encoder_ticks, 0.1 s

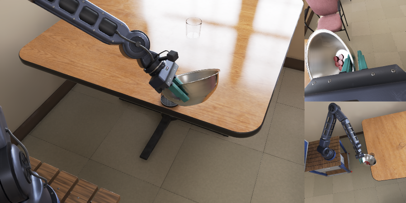R joints -49 51 -78 133 22 14 -133, 634 -347 973, 6 -73 -68, -99 -13 6, 16. Camera -33 -569 1633, 64 32 -70, 43 -90 -3
1495,2626,1164,3560,2298,2210,534,16

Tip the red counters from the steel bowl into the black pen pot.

1442,2746,1115,3539,2263,2275,559,0
